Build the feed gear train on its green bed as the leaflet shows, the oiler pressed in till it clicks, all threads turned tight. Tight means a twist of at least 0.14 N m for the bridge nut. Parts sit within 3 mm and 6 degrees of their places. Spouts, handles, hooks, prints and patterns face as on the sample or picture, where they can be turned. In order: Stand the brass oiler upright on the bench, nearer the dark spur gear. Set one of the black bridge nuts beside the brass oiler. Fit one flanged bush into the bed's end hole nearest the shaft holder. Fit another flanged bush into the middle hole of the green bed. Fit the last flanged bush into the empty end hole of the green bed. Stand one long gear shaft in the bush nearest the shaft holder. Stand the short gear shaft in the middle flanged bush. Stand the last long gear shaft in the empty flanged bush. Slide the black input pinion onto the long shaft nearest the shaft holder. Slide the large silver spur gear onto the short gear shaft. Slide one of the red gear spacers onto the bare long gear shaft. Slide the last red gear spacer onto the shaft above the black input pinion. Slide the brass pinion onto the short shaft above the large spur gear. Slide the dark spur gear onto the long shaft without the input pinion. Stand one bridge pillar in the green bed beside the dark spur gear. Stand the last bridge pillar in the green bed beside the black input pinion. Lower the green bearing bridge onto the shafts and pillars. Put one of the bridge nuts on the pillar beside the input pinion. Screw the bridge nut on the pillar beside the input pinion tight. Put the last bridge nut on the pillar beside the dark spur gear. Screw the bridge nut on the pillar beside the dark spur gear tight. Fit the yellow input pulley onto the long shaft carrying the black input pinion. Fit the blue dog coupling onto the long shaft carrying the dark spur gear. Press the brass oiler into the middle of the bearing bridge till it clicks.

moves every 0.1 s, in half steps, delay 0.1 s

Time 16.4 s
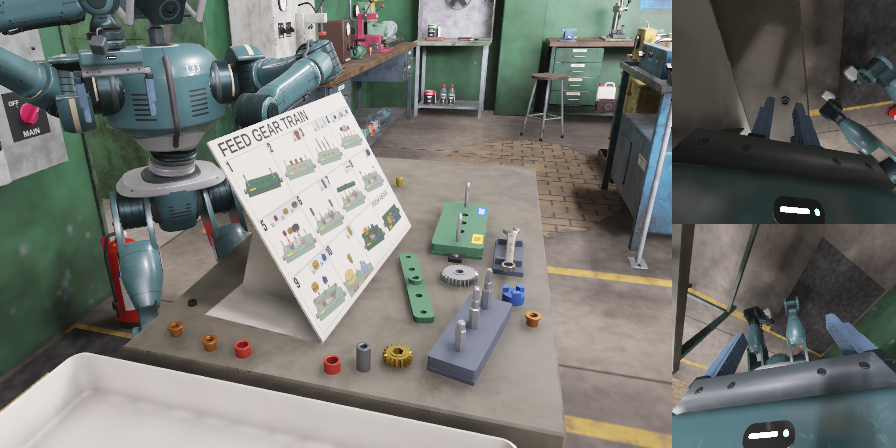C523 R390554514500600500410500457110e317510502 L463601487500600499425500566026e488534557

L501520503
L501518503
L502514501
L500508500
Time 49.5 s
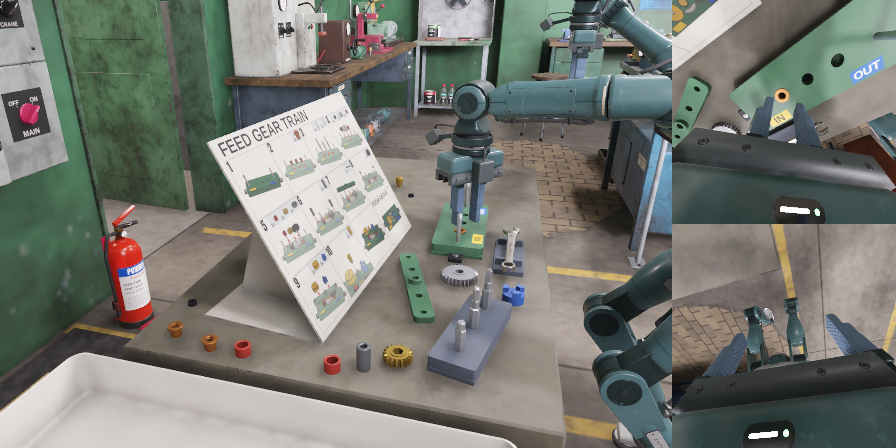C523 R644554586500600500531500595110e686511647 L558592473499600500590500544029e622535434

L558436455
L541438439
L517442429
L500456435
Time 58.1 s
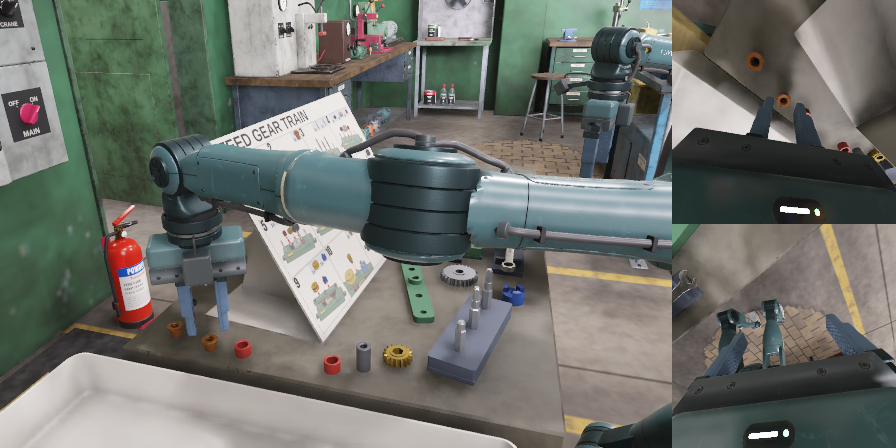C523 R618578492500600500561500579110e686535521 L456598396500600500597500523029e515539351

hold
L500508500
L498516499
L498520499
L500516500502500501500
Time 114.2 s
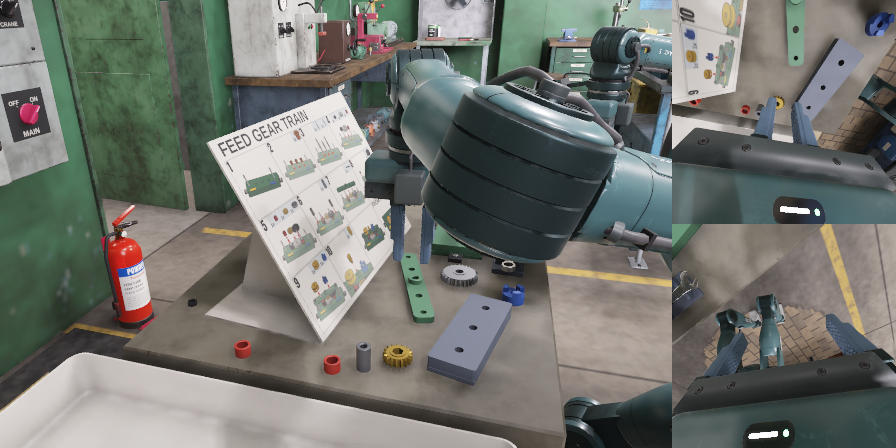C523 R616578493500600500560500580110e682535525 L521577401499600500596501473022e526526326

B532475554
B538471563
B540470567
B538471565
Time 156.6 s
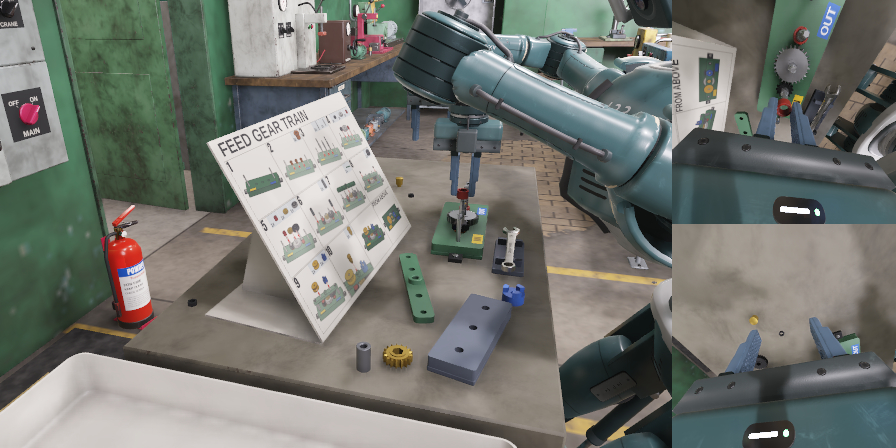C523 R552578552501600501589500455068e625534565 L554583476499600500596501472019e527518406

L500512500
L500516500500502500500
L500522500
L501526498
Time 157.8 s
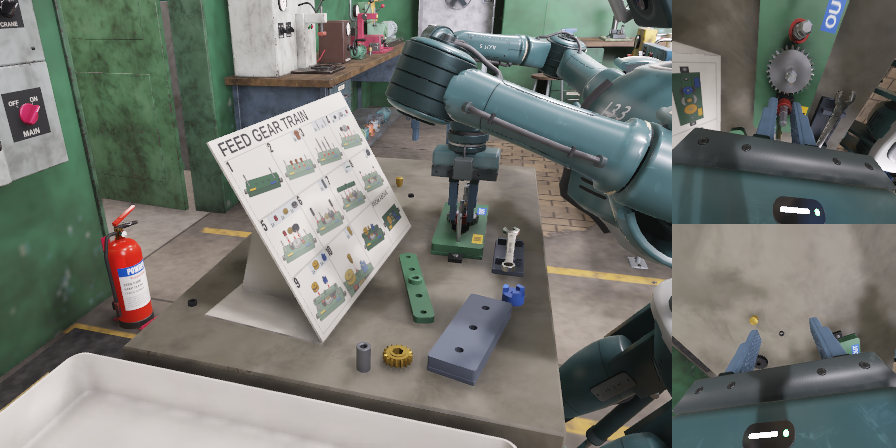C523 R552578552500600501589500455068e625534565 L554595476499600500594501467019e526524408

hold
L500502500500500500529
L500498500
L500488500
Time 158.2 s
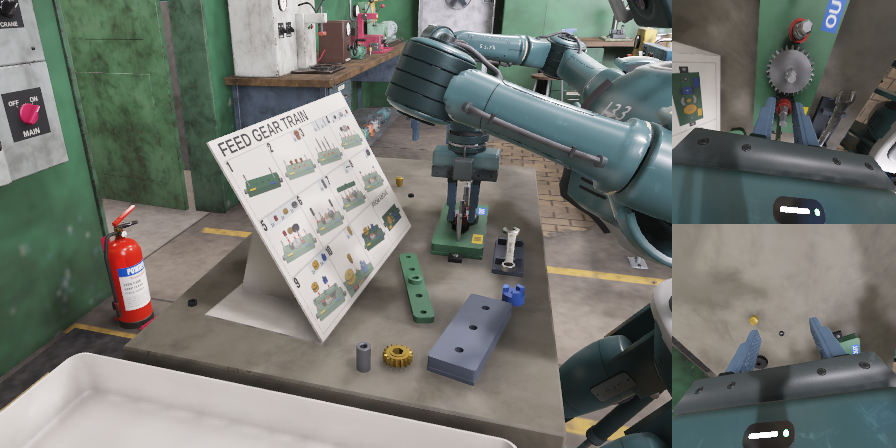C523 R552578552501600500589500455068e625534565 L554595476499600500594501467033e526524408

L499476497500498500500
L496470479500490500500
L491474455500480500500
L486484427500472500500e487474427
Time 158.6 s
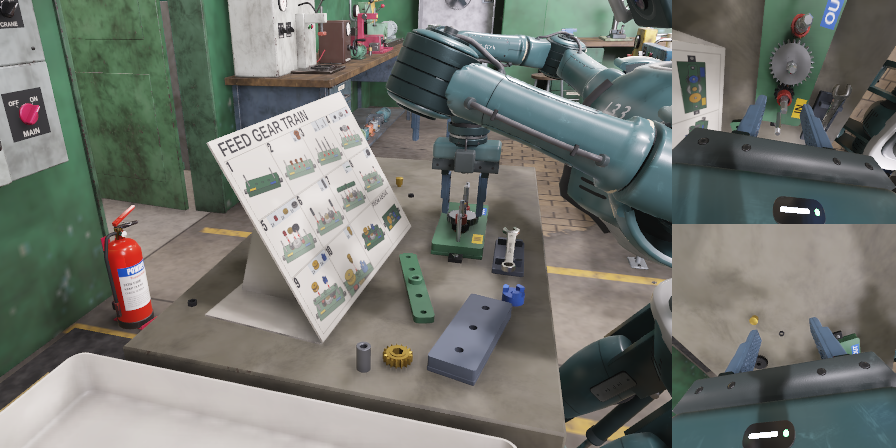C523 R552578552501600500589500455068e625534565 L553590471499600500597501474048e525521403

L480494404500466500500e485478407
L479502391498460499500e487482392
L478506388499456497500
L475506390500452500500
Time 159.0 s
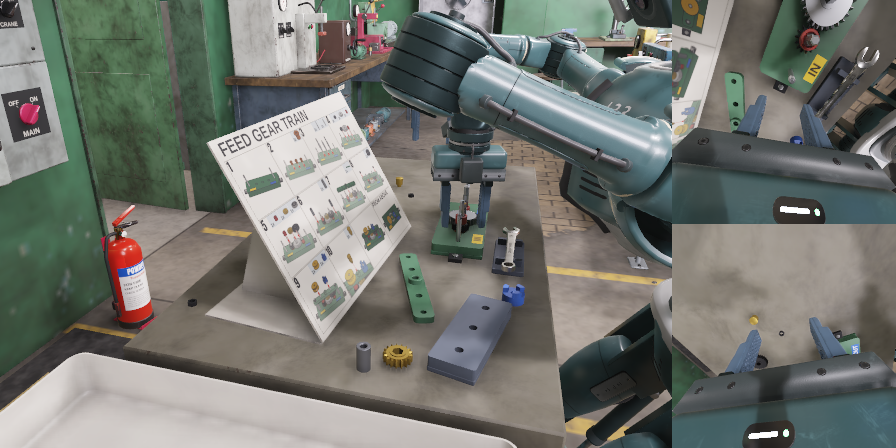C523 R552578552500600500589500455068e625534565 L548590450500600500600500502048e522517381

L472506388500450500500
L466508390498448499500
L458508393498446499500
L450508398498446499500e537516381
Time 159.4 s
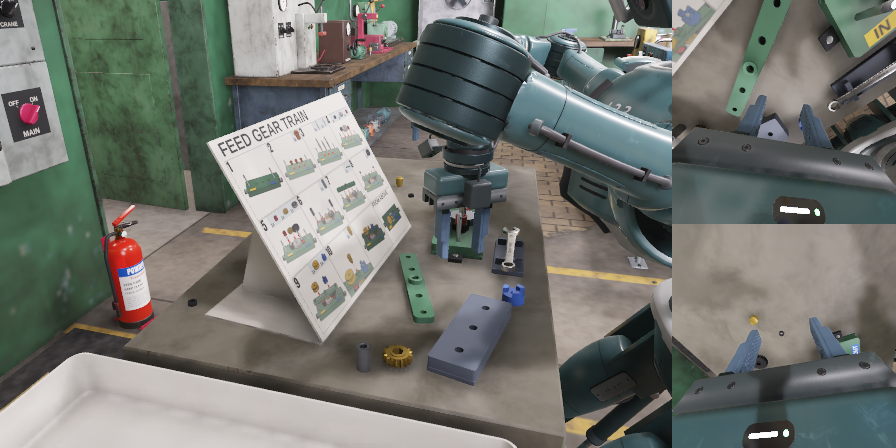C523 R552578552500600500589500455068e625534565 L541591427500600501592500538048e526520355

L443506400497446501500
L439506404497448501500
L436508405500450500500
L433510406500454500500
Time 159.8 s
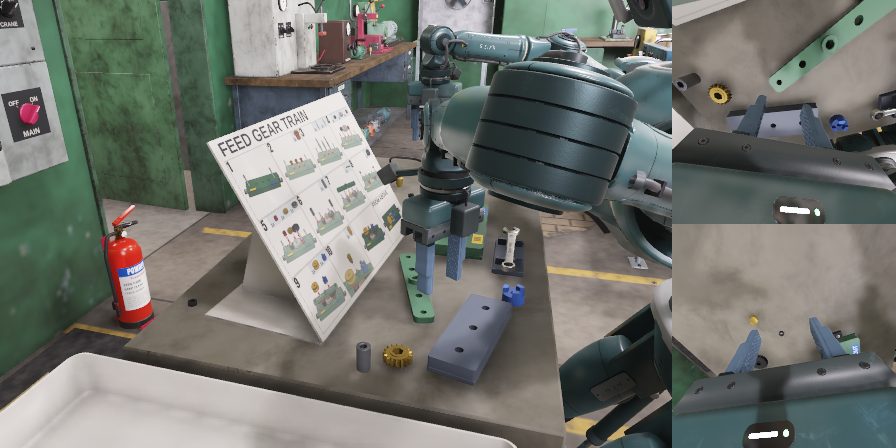C523 R552578552500600500589500455068e625534565 L529593407500600501571499570048e536526332

L434512409497458501500
L445516425497462501500e539526454
L459520443497466501500
L475520468497474501500
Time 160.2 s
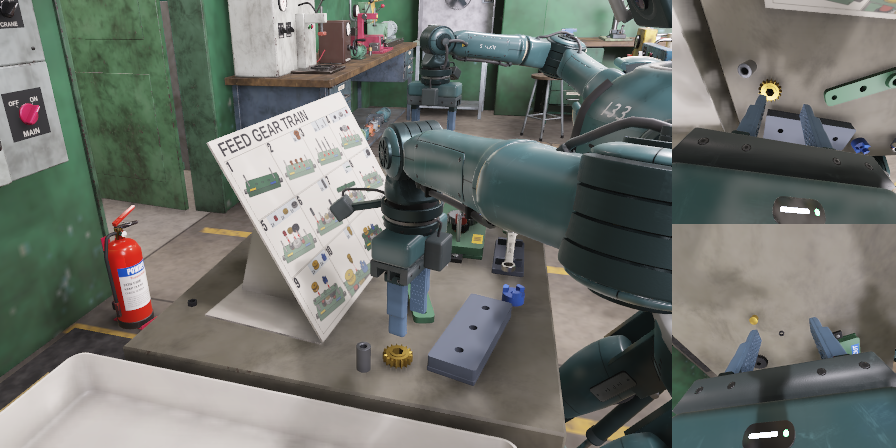C523 R552578552500600500589500455068e625534565 L518596391500600501549499587048e544533321

L487520484498484499500
L495514496500492500500
L498506499
L500502500
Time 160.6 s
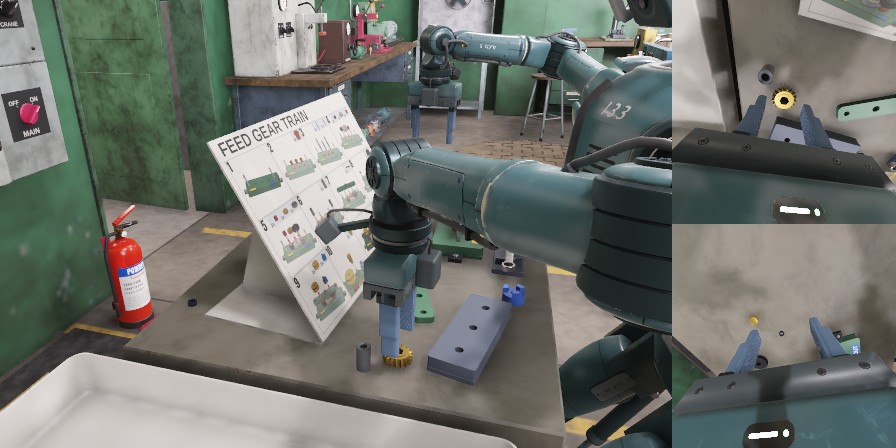C523 R552578552501600501589500455068e625534565 L516599389500600500542500591048e545534320

hold
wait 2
L500512500
L500522500
L500528500
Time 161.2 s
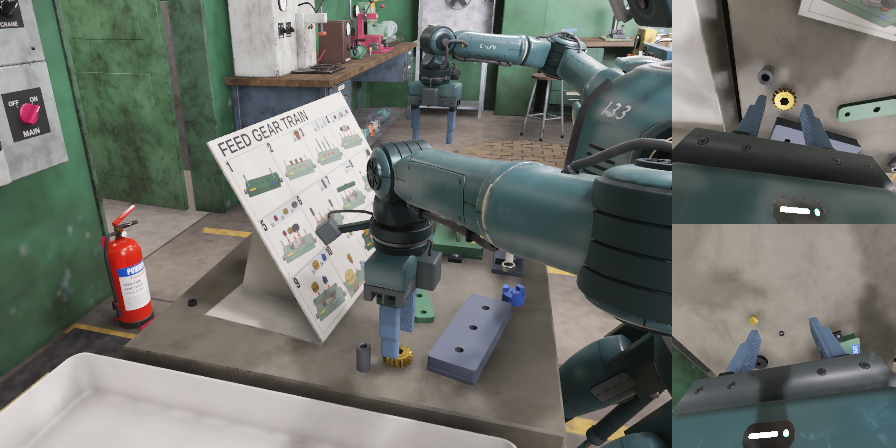C523 R552578552501600500589500455068e625534565 L516600389500600500542500591048e545535320

L500526500
L500520500
L500510500
hold
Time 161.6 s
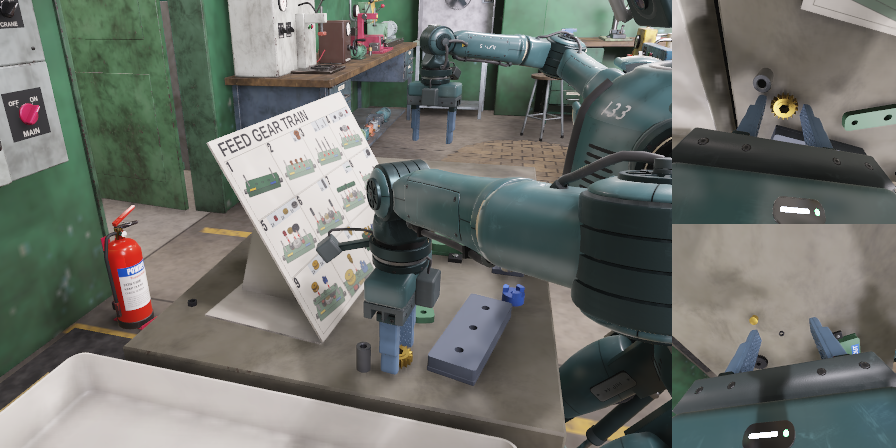C523 R552578552501600501589500455068e625534565 L516605389500600500542500591048e544536320

hold
L500500500500500500460
L500500500500500500460
L500500500500500500460
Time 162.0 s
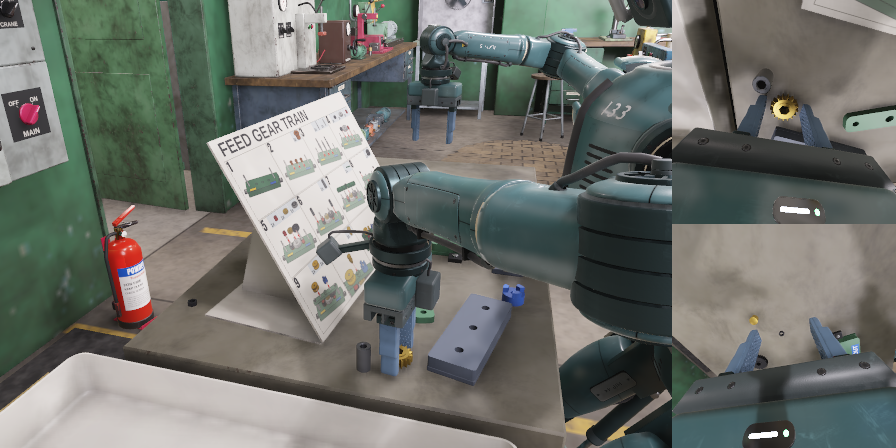C523 R552578552501600501589500455068e625534565 L516605389500600500542500591038e544536320

L500500500500500500490
L500498500500500500490
L500486500500502500490
L502470505500506500500
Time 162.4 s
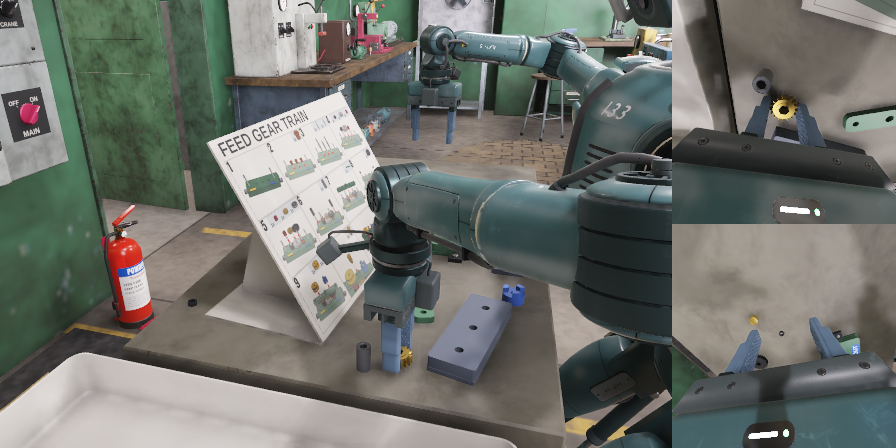C523 R552578552501600501589500455068e625534565 L516605389500600500542500591036e544536320

L508450521500510500500
L517438542500514500500
L526444566500518500500e467452547
L535458587500522500500e455446566
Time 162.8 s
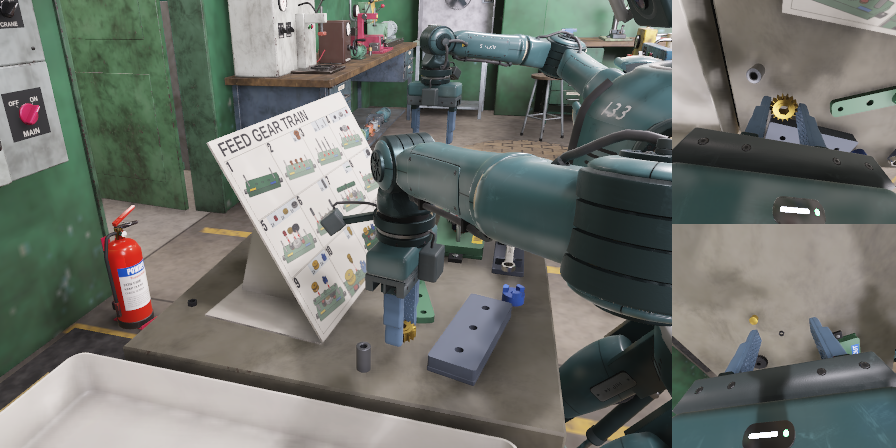C523 R552578552501600501589500455068e625534565 L518594395500600500549500587036e541530325

L541472598500524500500e450448583
L541482602500524500500
L541486602500526500500
L541486602503528499500
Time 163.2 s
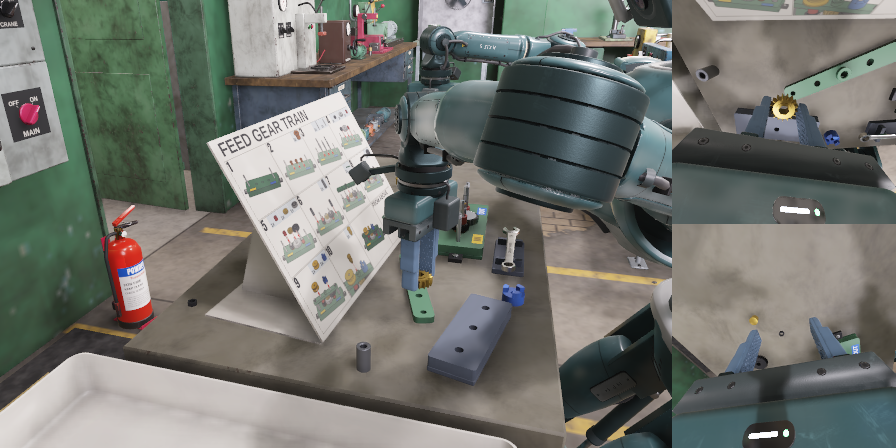C523 R552578552501600501589500455068e625534565 L527589415499600499564501577036e530520344

L542486600503528499500
L541486602502530501500e476474607
L543486603500530500500e483476612
L541484602500530500500e491482609
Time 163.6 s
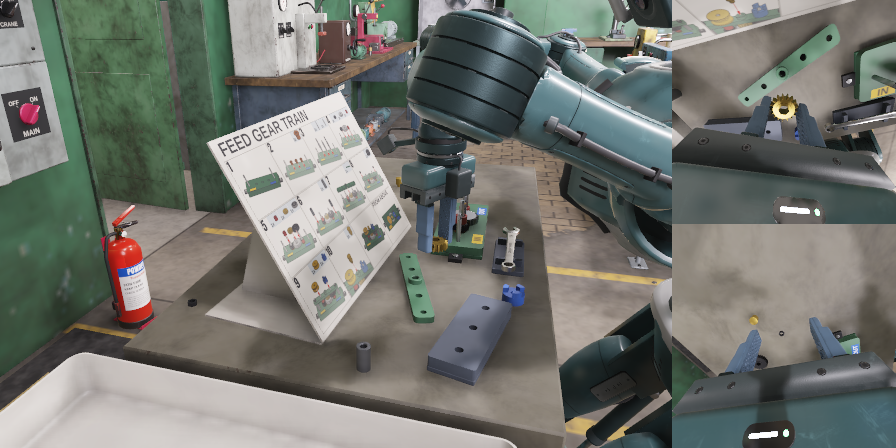C523 R552578552501600501589500455068e625534565 L536586436499600500579501562036e525515367

L542486600501530498500e496490607
L542486600503528499500
L541486602502526501500
L541486602502526501500
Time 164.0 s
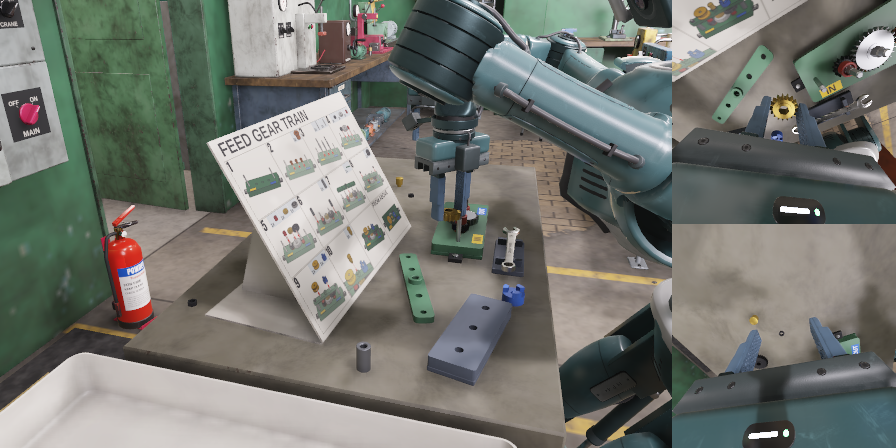C523 R552578552501600501589500455068e625534565 L545583458500600500590500544036e525513390

L542488600500526500500
L541494598500524500500
L534510584502520501500
L526524566502516501500
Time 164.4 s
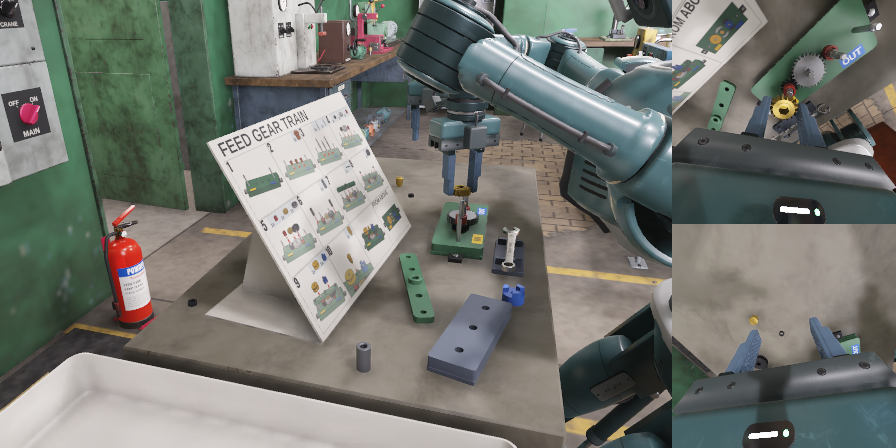C523 R552578552501600501589500455068e625534565 L554581479500600499596501527036e531516411

L514530539502512501500
L505526515500510500500
L499516502
L500508500
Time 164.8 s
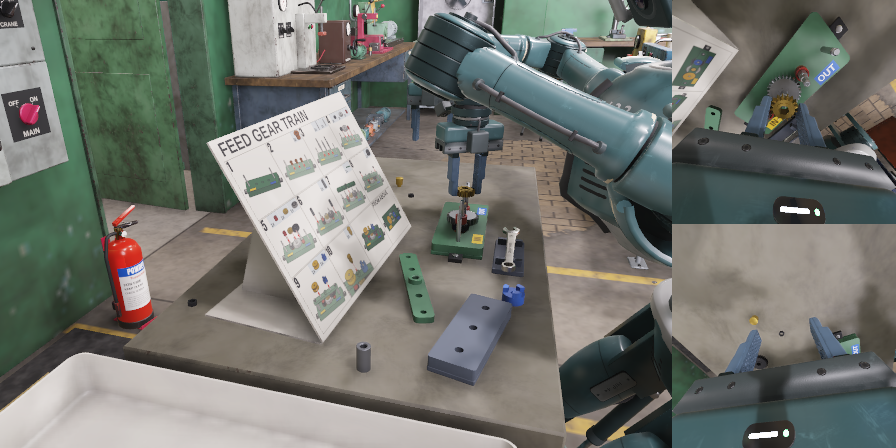C523 R552578552501600501589500455068e625534565 L557587486499600500598501518036e532519416

L500504500
hold
hold
hold
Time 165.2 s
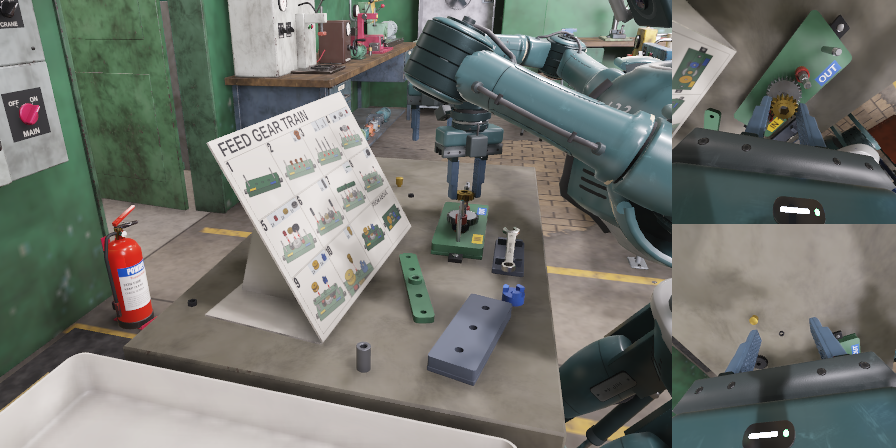C523 R552578552501600501589500455068e625534565 L557588486499600500598501518036e532520417

L500500500
L500504500500502500500
L501508498
L501510498
L500510500
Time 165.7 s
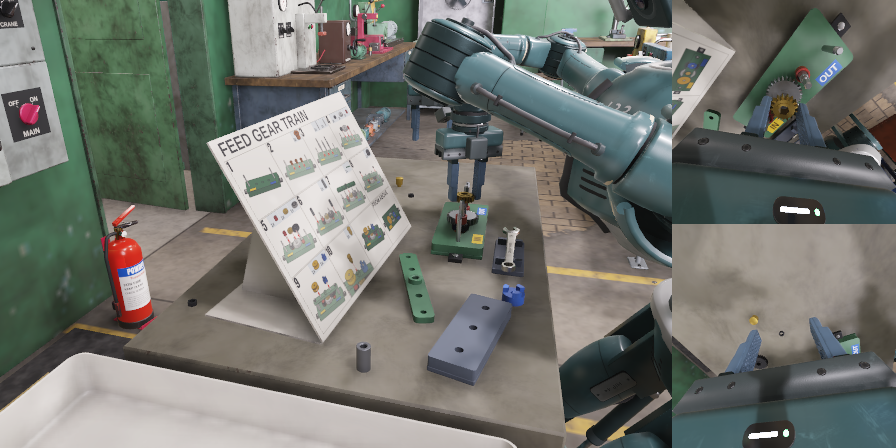C523 R552578552501600500589500455068e625534565 L557589486499600500598501518036e532520417

L500512500
L500512500
L500512500
L500510500
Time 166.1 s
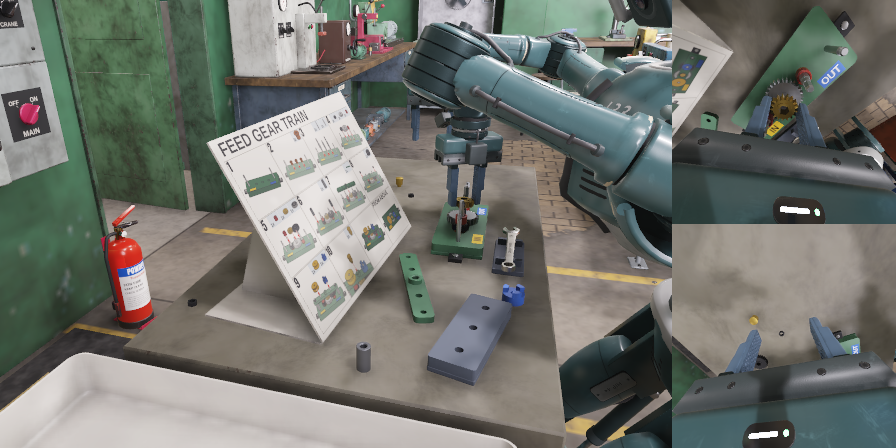C523 R552578552501600501589500455068e625534565 L557592486499600500598501518036e531522417

L500510500
L500512500
L500512500
L500512500
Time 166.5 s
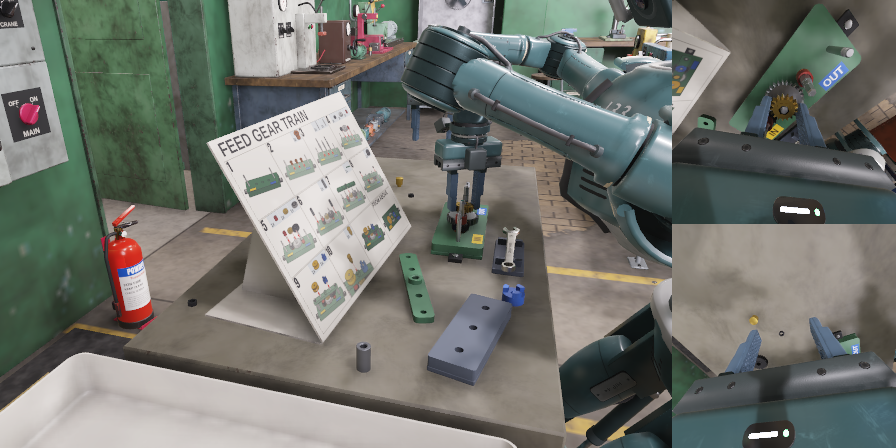C523 R552578552501600501589500455068e625534565 L557594486499600500598501518036e531523417

L500512500
L500510500
L500500500
hold
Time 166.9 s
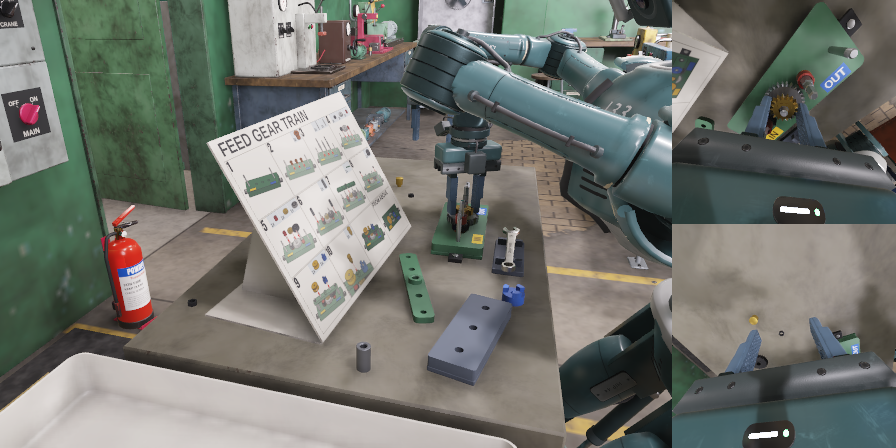C523 R552578552500600501589500455068e625534565 L557595486499600500598501518036e531523418

hold
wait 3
R489504495500504500496 L500500500500500500510
R475510487500508500500 L500498500
R456518477500512500500 L500488500
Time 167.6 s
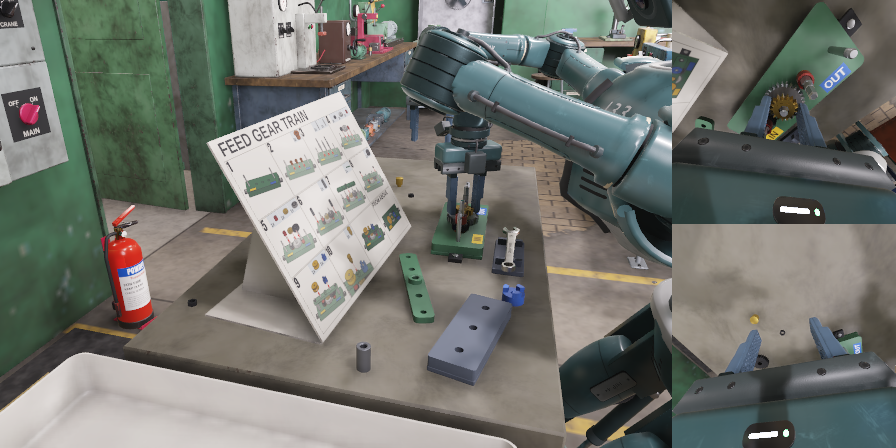C523 R551579551500600500588500453064e625534564 L557595486499600500598501518041e531523418

R437526469500514500500 L499474497
R423532461500516500500 L495458487
R415534455500518500500 L488450471
R413534454500520500500 L481454442501500498500
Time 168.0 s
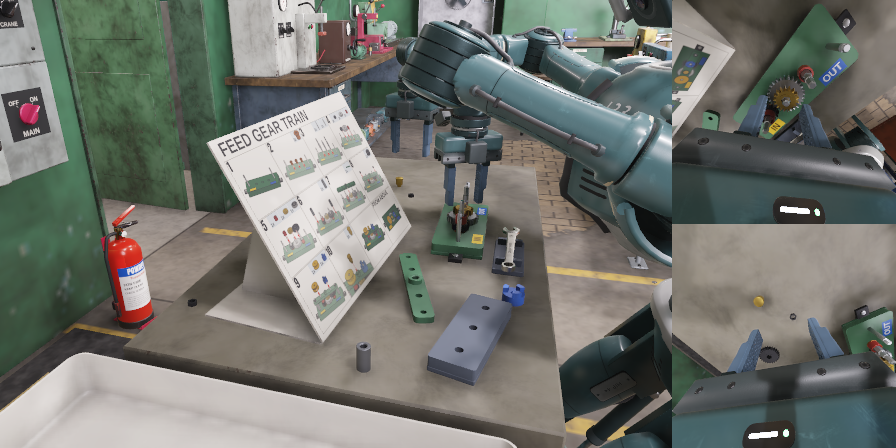C523 R535585543501600501582500442064e607530561 L556588483499600500598501518046e530519414

R411536454500520500500 L474462417
R415538455499518502500e415494460 L470474402
R421538460501516503500e422500458 L467482399
R439536470501516503500 L468486397
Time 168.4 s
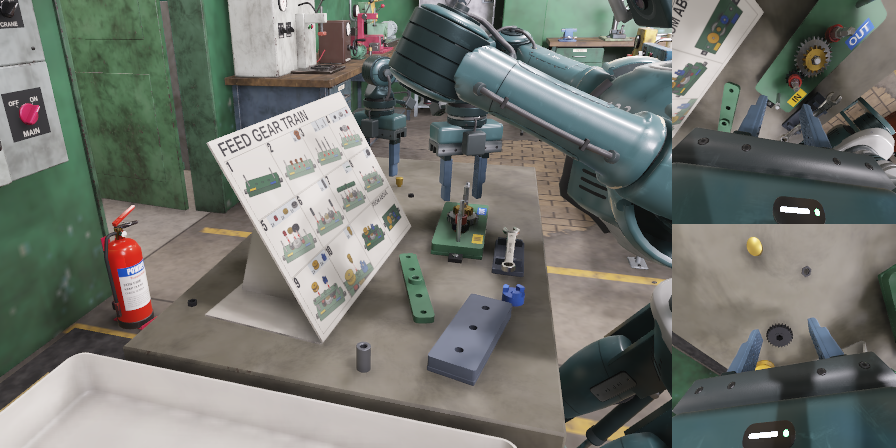C523 R517593534501600501573500432064e588529553 L550581464500600501598500518046e525516394

R457534478500514500500 L468488397
R477526488500510500500 L468488397
R491518496499506502500 L468488397e506502388
R499510502 L468486397
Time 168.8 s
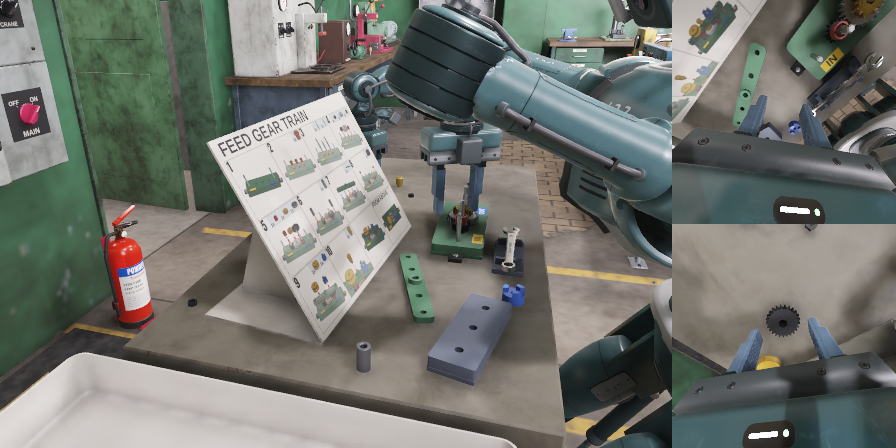C523 R511599531501600501568500427064e582532549 L543579442500600501598500518046e524516370

R501506503 L468486397
R500502500 L466488396
L466488396
L467488399e545528395
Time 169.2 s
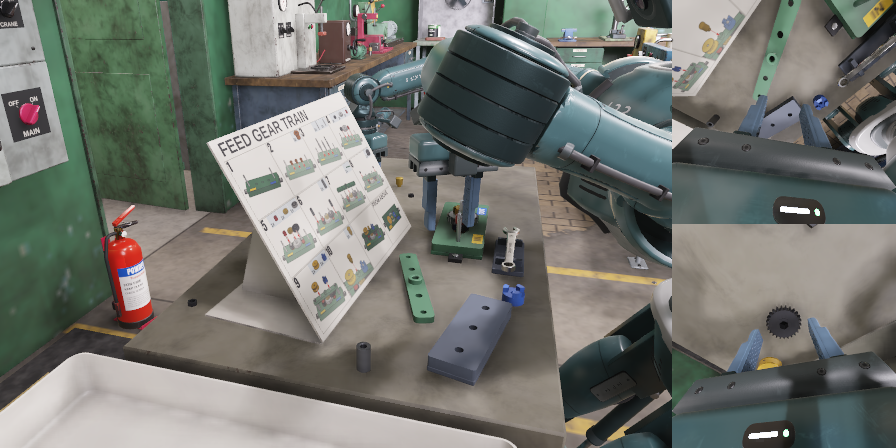C523 R511600532500600501568500426064e582532550 L536576420500600501598500518046e529521345

L466490401e550530402
L471498409e550530419
L476506424e543534436
L485512453
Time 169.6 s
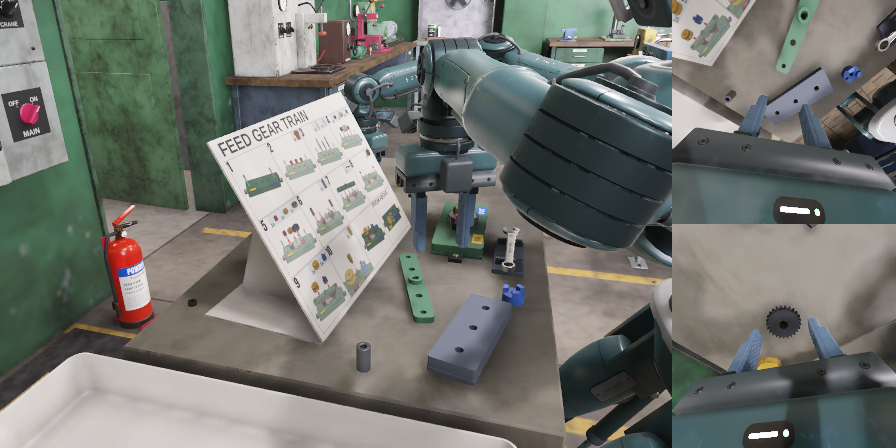C523 R511600532500600501568500426064e582532550 L530575402500600501598500518046e539528327

L492514477
hold
L498504499
hold
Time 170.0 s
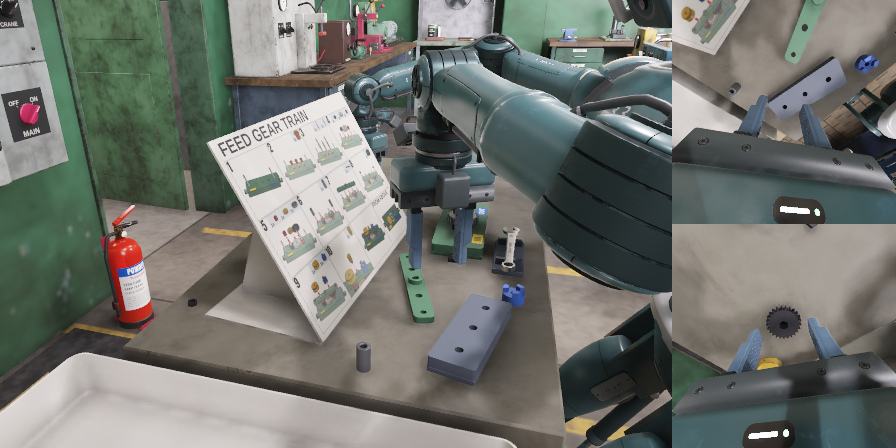C523 R511600532500600501568500426064e582532550 L529577399500600500598500518046e541530325

hold
R500512500
R500524500
R500528500
R500526500
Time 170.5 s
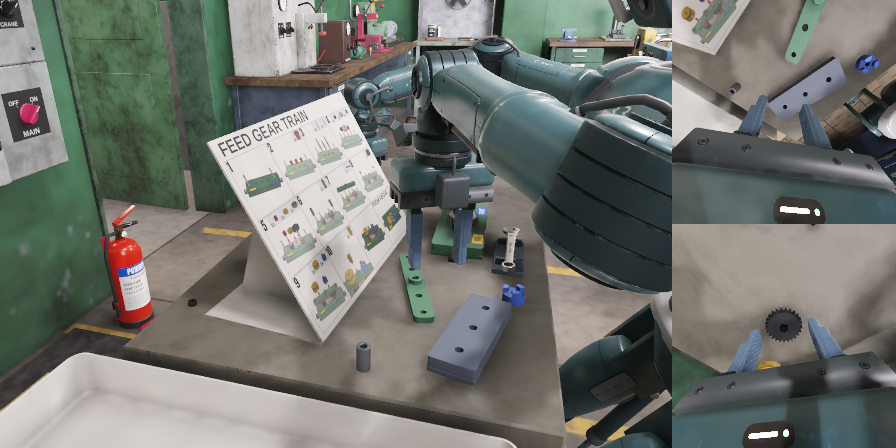C523 R511603532500600501568500426064e582534550 L528577399500600500598500518046e541530325

R500518500
R500510500
R500504500
hold
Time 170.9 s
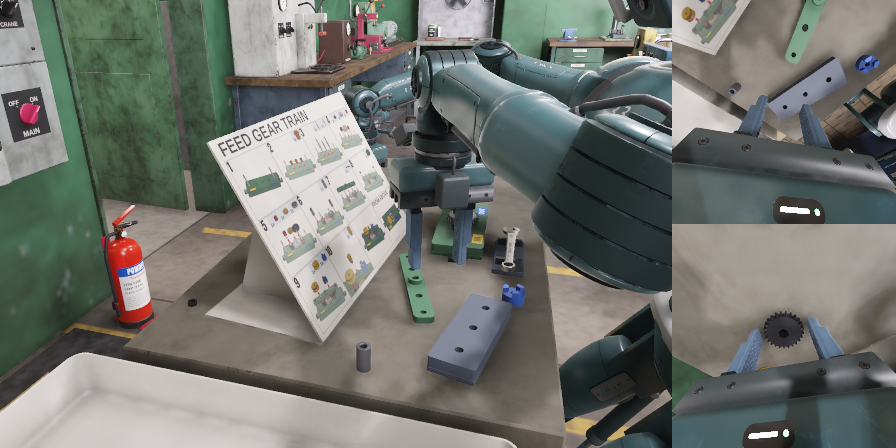C523 R511606532500600501568500426064e581535550 L528577399500600500598500518046e541530325

hold
hold
R500500500500500500460
R500500500500500500460
R500500500500500500460
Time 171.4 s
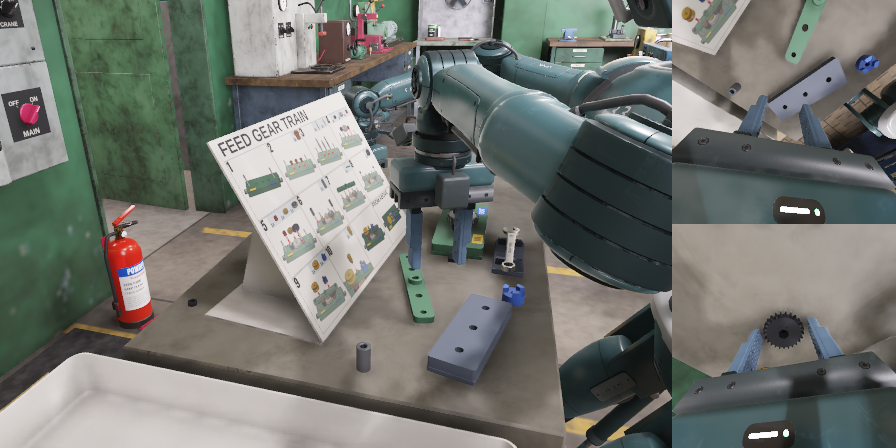C523 R511606532500600501568500427054e582535550 L528577399500600500598500518046e541530325

R500500500500500500490
R500500500500500500490
R500500500500500500490
R500492500
R503480499500498500500
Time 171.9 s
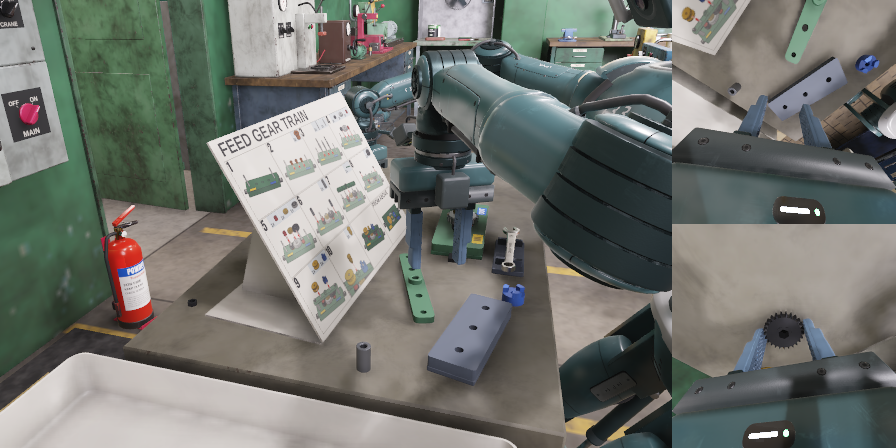C523 R511606532500600501568500426052e582535550 L528577399500600500598500518046e541530325

R515464495500492500500
R536450491502488501500
R558446486502484501500
R580452480500482500500
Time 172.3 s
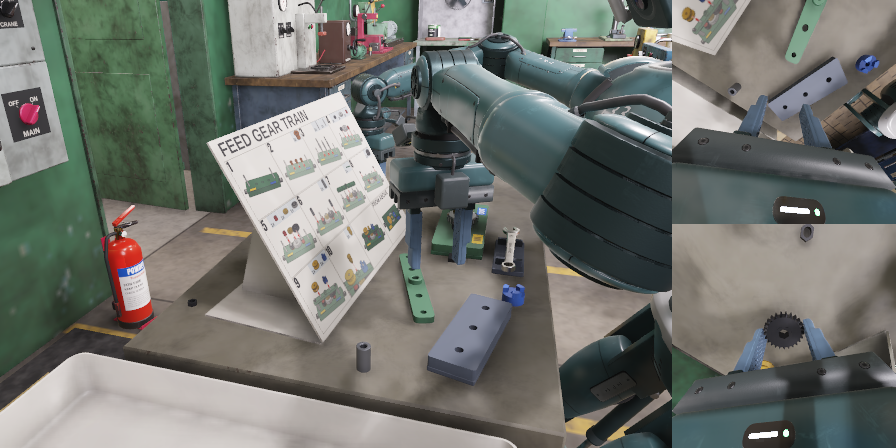C523 R518597530500600502573501432052e588531553 L528577399500600500598500518046e541530325

R594462477498480499500e571482532
R600468475499478497500e574490531
R600472473501476498500e572494526
R601474471501474498500e570500523
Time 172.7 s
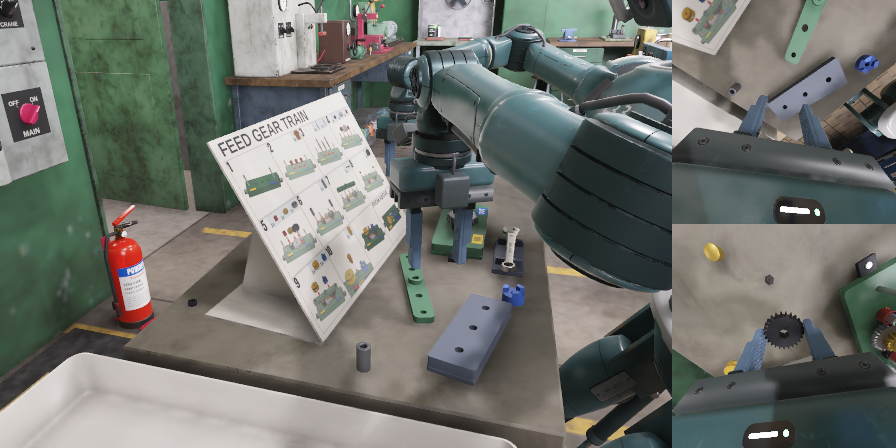C523 R538590524500600501583501444052e603528559 L528577399500600500598500518046e541530325

R595472465499474497500e562500518
R588470452498476499500e548496510
R571470435501478498500
R550470417501478498500
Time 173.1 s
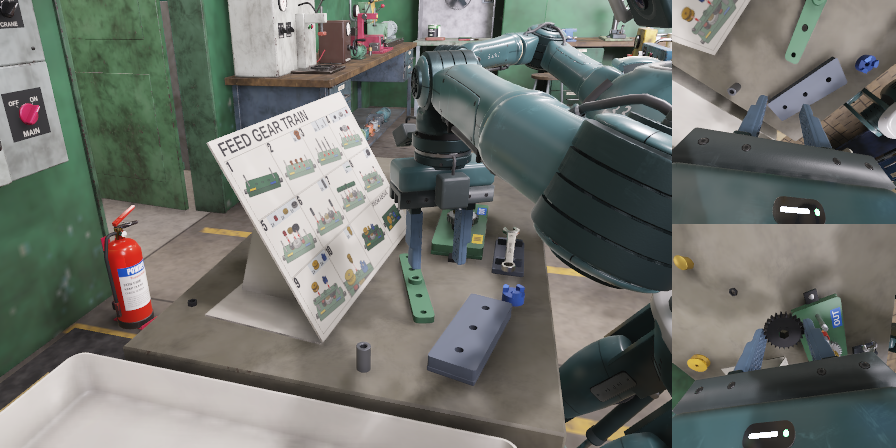C523 R556584514499600501592501460052e613527562 L529577399500600500598500518046e541530325

R529478412499478497500
R515490419498482499500
R508504440498486499500
R503512467498490499500
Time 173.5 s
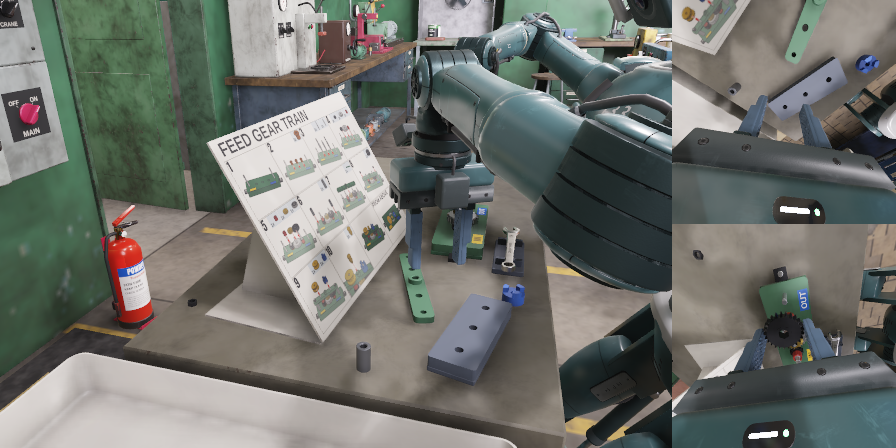C523 R559581499499600501596501471052e607522558 L528577399500600500598500518046e541530325

R501514487498494499500
R500510496
hold
R500500500
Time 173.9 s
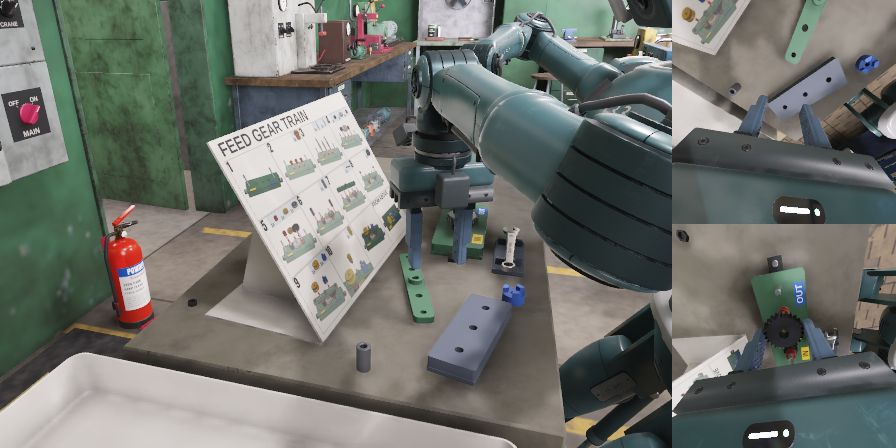C523 R560584496500600501597500475052e603522557 L528577399500600500598500518046e541530325

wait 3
R500502500
R500504500
R500508500
R500510500
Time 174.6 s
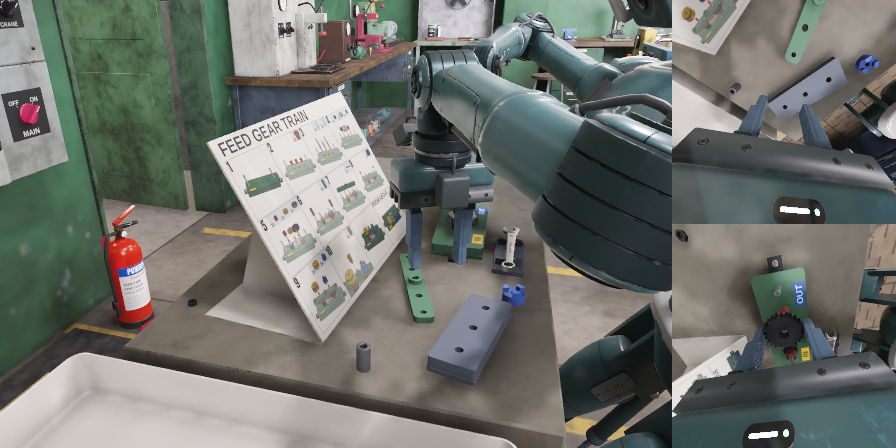C523 R560584496500600501597500475052e603523557 L528577399500600500598500518046e541530325

R500512500
R500512500
R500510500
R500510500
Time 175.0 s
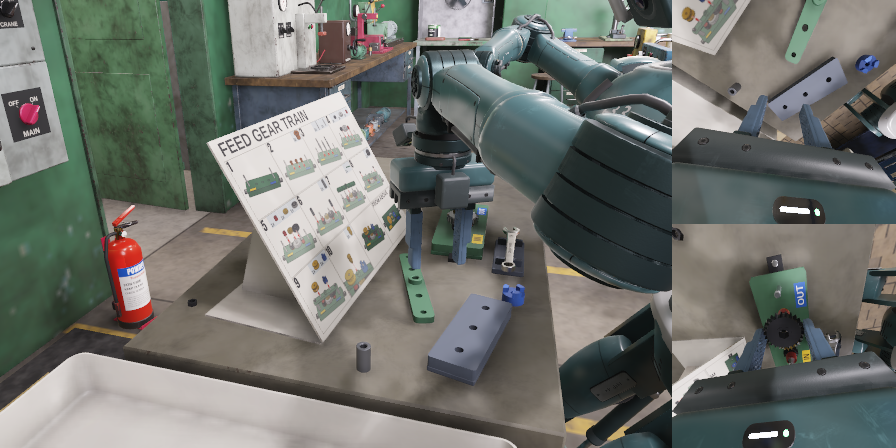C523 R560587497500600500597500475052e602524557 L528577399500600500598500518046e541530325

R501510498
R501510498
R500510500e500498500
R500512500e499494497
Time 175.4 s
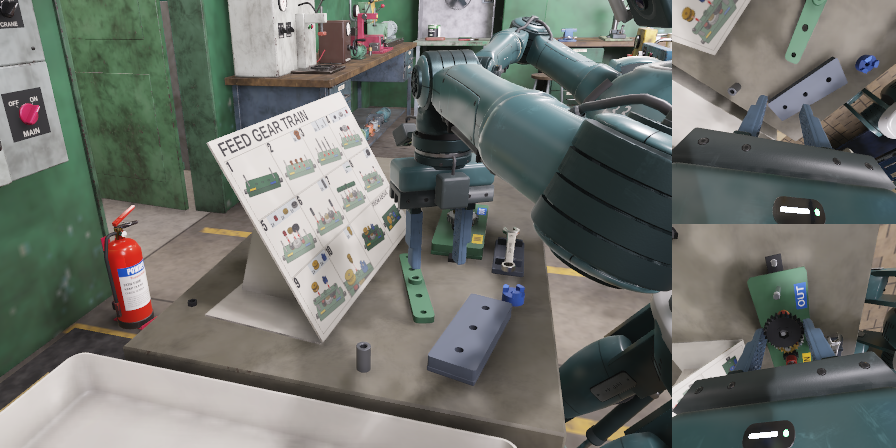C523 R560589496500600501597500475052e602524557 L528577399500600500598500518046e541530325

R500510500e496500498
R500510500
R500510500
R500510500
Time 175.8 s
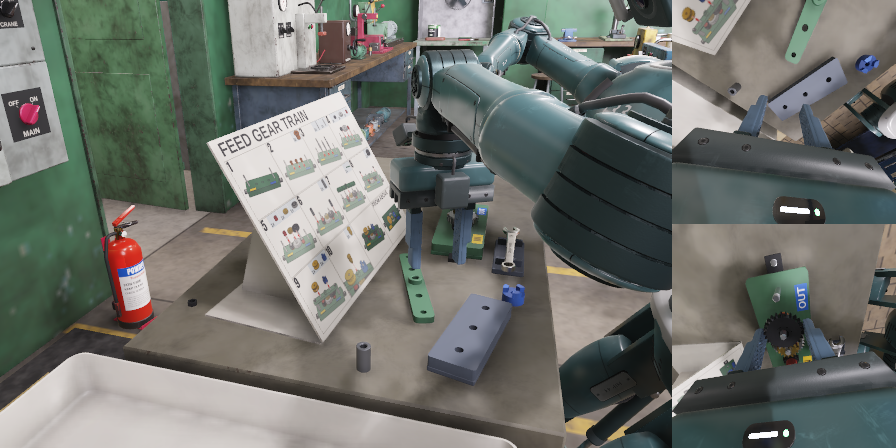C523 R560592496500600501597500475052e601525558 L528577399500600500598500518046e541530325

R500510500
R500512500
R500512500
R500510500
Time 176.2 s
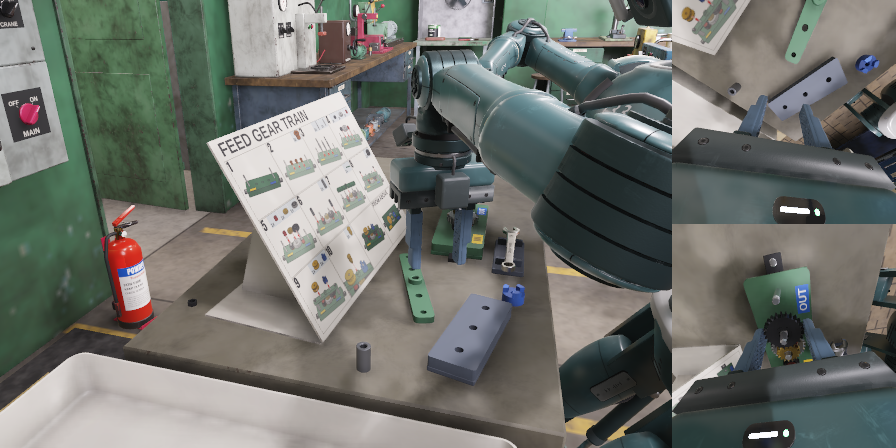C523 R560595496500600501597500475052e600526558 L529577399500600500598500518046e541530325

R500510500
R500510500
R500508500
R500498500
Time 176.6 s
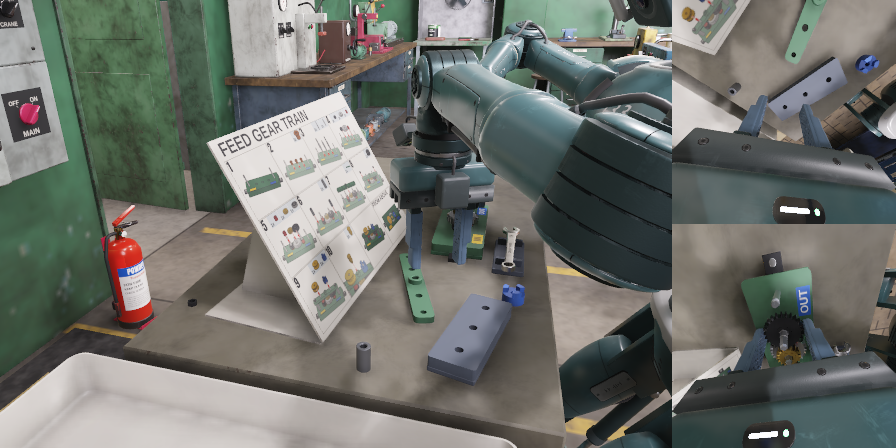C523 R560596496500600501597500475052e600526558 L529577399500600500598500518046e541530325

hold
hold
hold
hold
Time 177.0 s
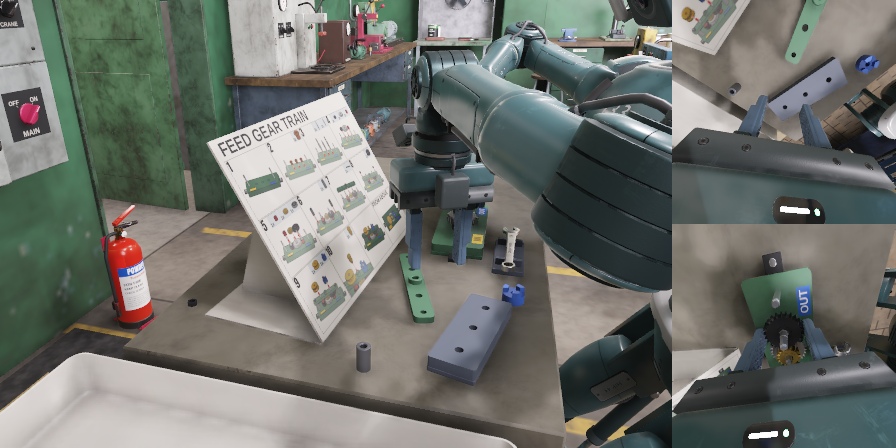C523 R560596496500600501597500475052e600527558 L529577399500600500598500518046e541530325

hold
R500500500500500500510
hold
hold
hold
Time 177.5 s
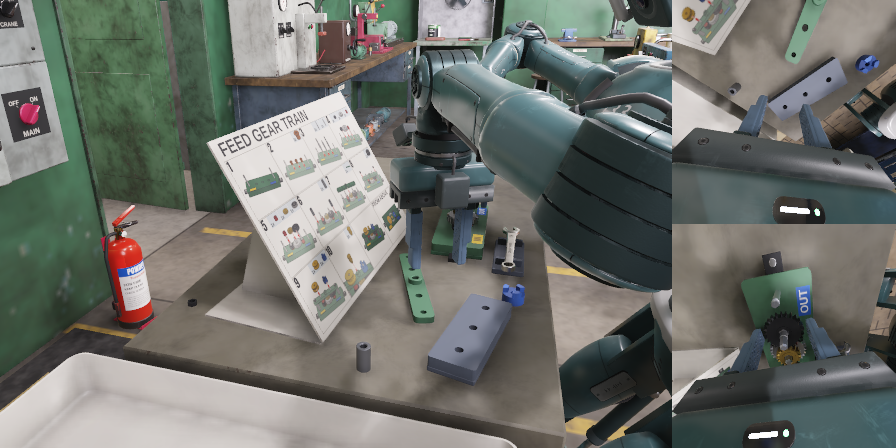C523 R560596496500600501597500475062e600527558 L528577399500600500598500518046e541530325

R500496500
R500486500
R497470501
R496450505499504502500
